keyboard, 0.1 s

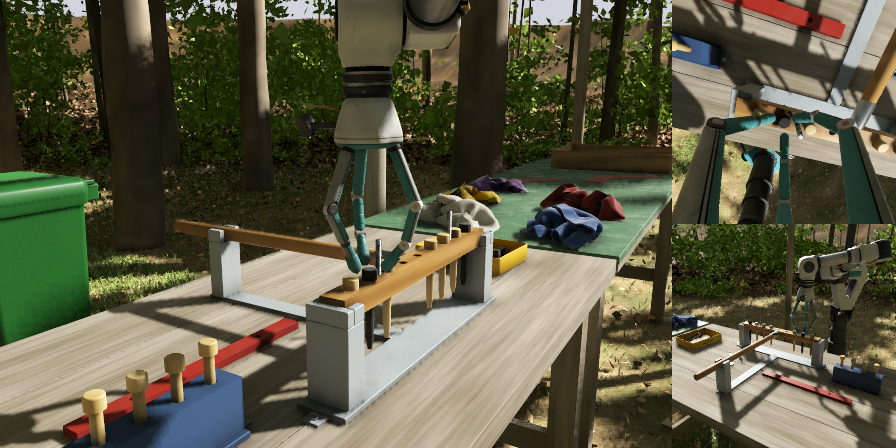R 39 206 725, 1 100 0, 75 0 66, 30, tips 0 -22 199, 19 10 199, -18 11 200. Base. Camera 369, 0 21 98, 100 1 0

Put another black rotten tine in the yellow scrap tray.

> f1
